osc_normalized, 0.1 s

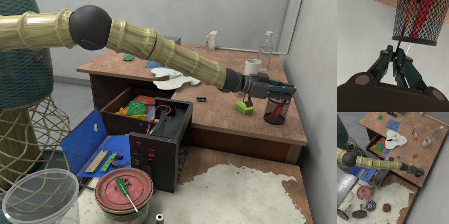R 1170 99 250, 95 25 -17, -23 96 14, 12. Camera 971 -818 639, -23 83 -50, 96 27 2

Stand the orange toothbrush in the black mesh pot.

[-0.002, 0.000, -0.009, 0.000, 0.000, 0.000, 1.00]
